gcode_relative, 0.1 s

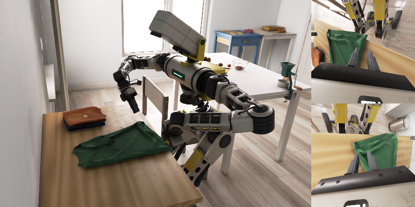R 269 -152 86, -22 53 -81, -4 83 55, 25. L 265 200 85, -21 -56 -80, 1 82 -57, 25. Base. Camera 803 1041 710, -44 -80 -41, -88 47 3

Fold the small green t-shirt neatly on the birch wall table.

T1 G91 G1 X13.5 Y5.1 Z5.8 A-1.6 B-1.8 C-0.4 S25.1
T2 G91 G1 X13.4 Y-3.4 Z6.4 A1.4 B-1.5 C0.6 S25.0
